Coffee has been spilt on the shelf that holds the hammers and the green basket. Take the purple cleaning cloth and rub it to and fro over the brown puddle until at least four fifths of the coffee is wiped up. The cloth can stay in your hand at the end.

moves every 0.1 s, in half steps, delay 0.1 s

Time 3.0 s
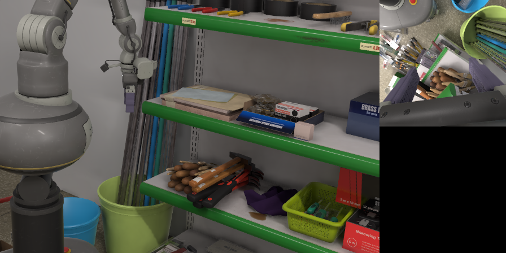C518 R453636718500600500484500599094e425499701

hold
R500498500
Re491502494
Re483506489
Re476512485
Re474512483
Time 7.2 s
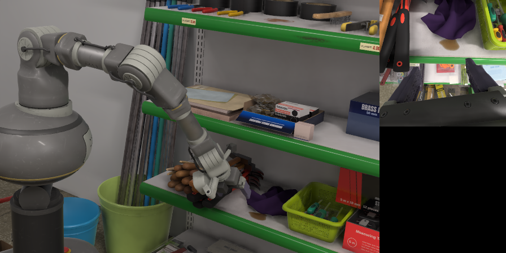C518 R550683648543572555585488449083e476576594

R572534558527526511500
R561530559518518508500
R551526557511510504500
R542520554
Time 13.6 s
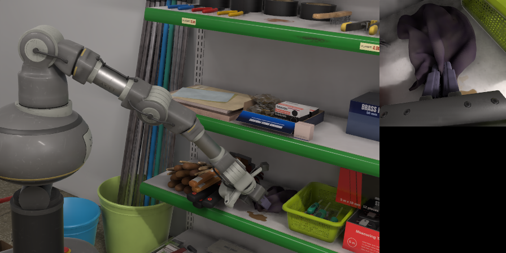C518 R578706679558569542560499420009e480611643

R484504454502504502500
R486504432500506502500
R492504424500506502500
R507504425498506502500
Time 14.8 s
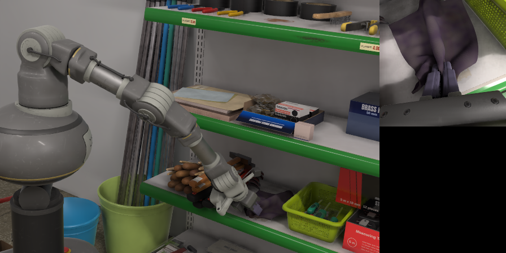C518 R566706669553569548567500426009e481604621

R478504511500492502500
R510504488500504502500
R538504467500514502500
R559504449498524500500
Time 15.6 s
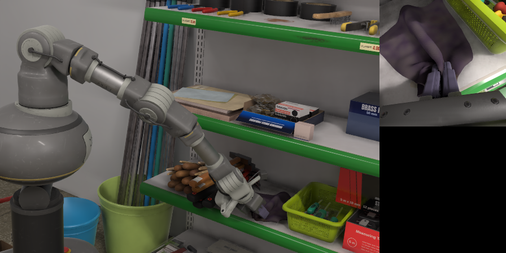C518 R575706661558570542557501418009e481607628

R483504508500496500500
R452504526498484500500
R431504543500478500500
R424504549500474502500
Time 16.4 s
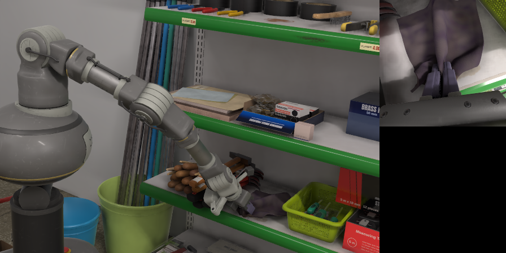C518 R562706669552569550570500428009e480603617

R539504471500514502500
R562504454500522500500
R569504449498526500500
R562504454498524500500
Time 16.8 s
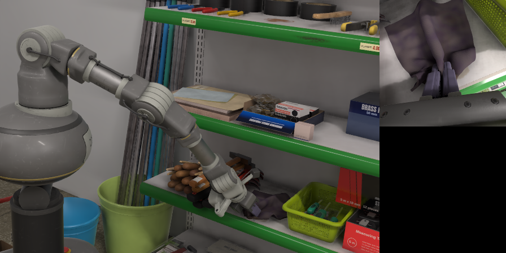C518 R570706663556569545562501422009e481604623

R544502468498518500500
R514504491500506500500
R486504511500496500500
R456504532500484500500
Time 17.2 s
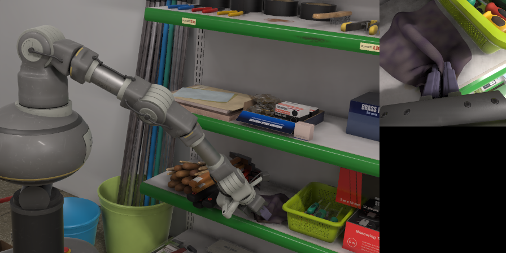C518 R575706660559569542557501418009e481606627

R440504543500480500500
R450504535500482502500
R472502520500490502500
hold
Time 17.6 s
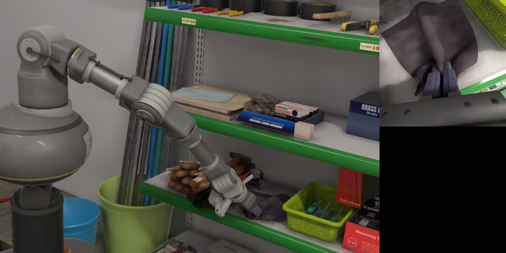C518 R567706665555569547565500424009e481604620

hold
R496504503
hold
R496500499
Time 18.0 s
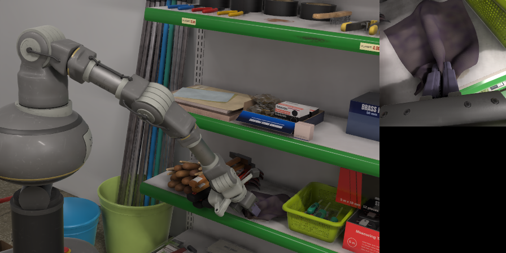C518 R567706666555569547565500424009e481603620

R490484490
R483466479500498500500
R475446467500496500500
R469434458500492500500
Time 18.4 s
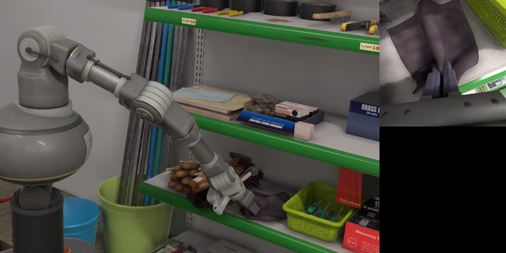C518 R565702663554570547565500424009e480599612

R463426449500488500500
R459420443500486500500
R456418436500486500500
R455418432500486502500
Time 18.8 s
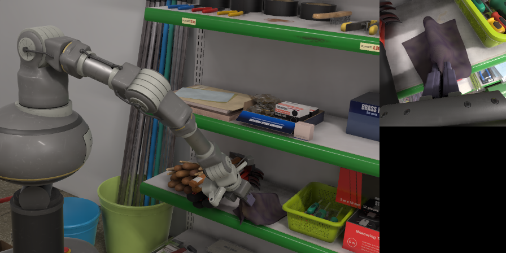C518 R558689653552570550570499428009e477586598

R455420432502486502500
R455424434502486502500
R456430438500486502500
R461436443500488500500
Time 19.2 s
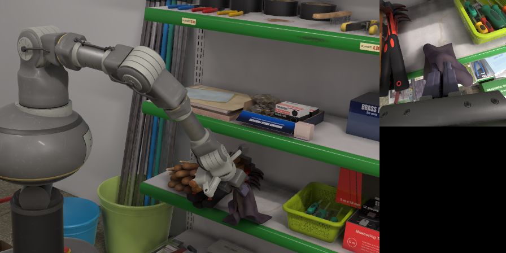C518 R551676642548570554575500434009e473569590

R467446452500490500500
R475458460500492500500
R485474477
hold
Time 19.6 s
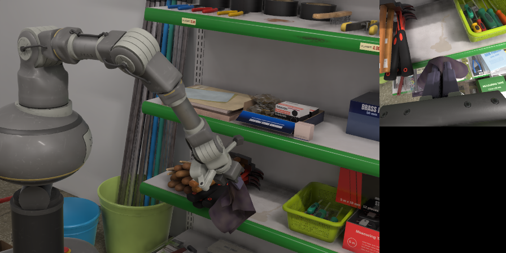C518 R546668634545570556578500437009e470560586

hold
hold
hold
hold
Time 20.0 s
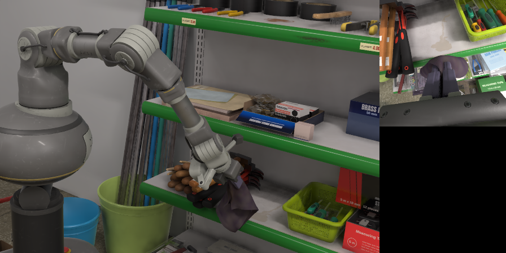C518 R546667634545570556578500438009e470559587

hold
hold
hold
hold
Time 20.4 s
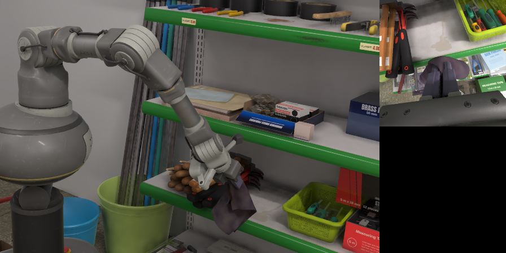C518 R546667634545570556578500438009e470559586

hold
hold
hold
hold
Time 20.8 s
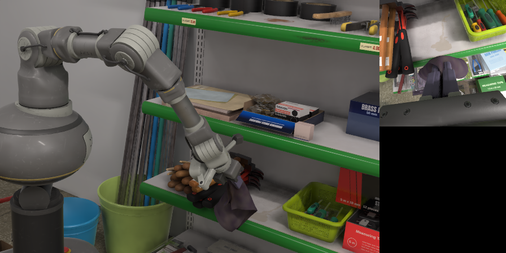C518 R546667634545570556578500438009e470559586

hold
hold
hold
hold
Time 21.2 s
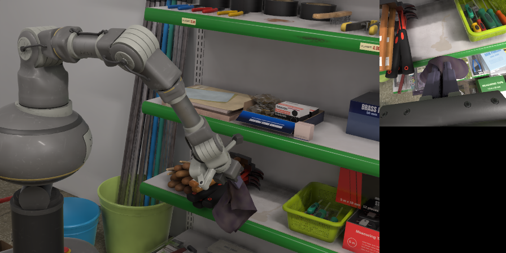C518 R546667634545570556578500438009e470559586

hold
hold
hold
hold
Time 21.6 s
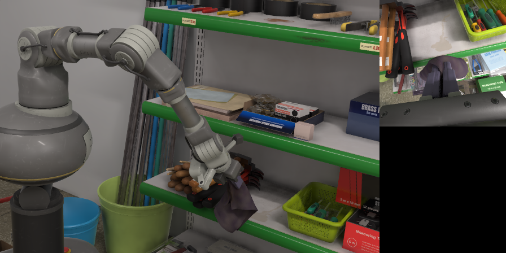C518 R546667634545570556578500438009e470559586

done
